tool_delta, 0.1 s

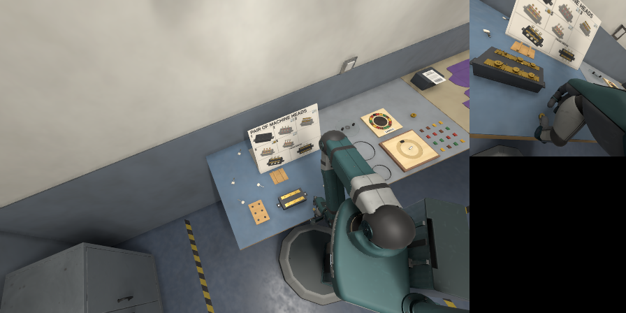R 274 1188 313, -16 99 1, 7 0 100, 13, tips 18 27 107, 17 67 108, 7 43 74. Base. Camera 1205, -12 87 49, 99 13 0

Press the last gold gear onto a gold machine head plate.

R499500501500500500500t500500500i500499500m500500500 B500500500
